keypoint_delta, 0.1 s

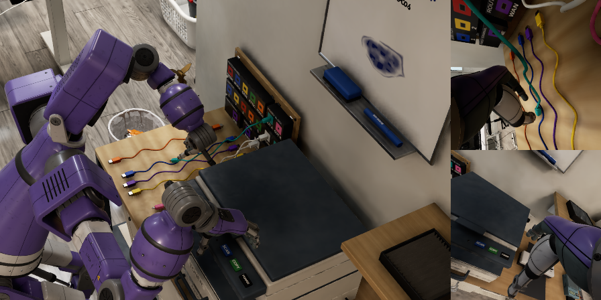R 54 1216 917, 0 100 0, 92 0 38, 96, tips 15 -12 123, 21 106 124, 4 106 125, -13 107 122. L -64 1616 1585, -60 79 14, -48 -21 -85, 15, tips 15 -25 124, 15 -68 125, 7 -43 74, -10 -40 66. Base. Camera 1675, 3 71 70, 100 -4 0

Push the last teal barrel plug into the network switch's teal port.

R500500500 L490507492520515517512503513t499500500i500500500m499499500r500500500 B500500500
